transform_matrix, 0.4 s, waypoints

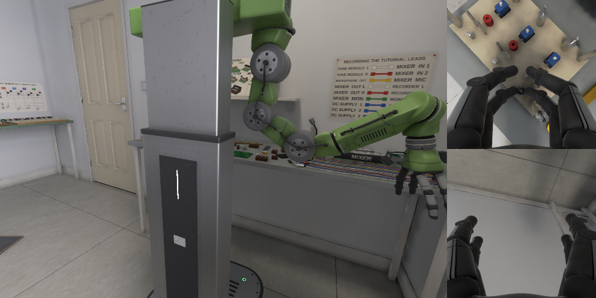R 64 -648 841, -1 -20 -98, 98 21 -5, 126, tips 18 -74 147, 18 74 147, -18 74 147, -18 -74 147. L 484 668 836, 36 35 -87, 70 -71 0, 11, tips 18 14 146, 18 -13 147, -18 -14 147, -18 14 146. Base. Camera -646 -374 1107, 88 41 -24, 43 -90 2
right matrix: -0.215 0.976 -0.007 0.064 0.956 0.209 -0.205 -0.648 -0.199 -0.051 -0.979 0.841; gripper: 0.126; thumb: 0.018 -0.074 0.147; index: 0.018 0.074 0.147; middle: -0.018 0.074 0.147; ring: -0.018 -0.074 0.147
left matrix: 0.619 0.700 0.355 0.484 0.606 -0.714 0.350 0.668 0.499 -0.001 -0.867 0.836; gripper: 0.011; thumb: 0.018 0.014 0.146; index: 0.018 -0.013 0.147; middle: -0.018 -0.014 0.147; ring: -0.018 0.014 0.146
base: 0.000 0.000 0.000

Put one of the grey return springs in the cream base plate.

right matrix: -0.215 0.977 -0.006 0.064 0.956 0.210 -0.204 -0.648 -0.198 -0.050 -0.979 0.842
left matrix: 0.620 0.700 0.356 0.484 0.606 -0.715 0.350 0.668 0.499 -0.001 -0.867 0.827; thumb: 0.018 0.013 0.147; middle: -0.018 -0.005 0.144; ring: -0.018 0.005 0.144
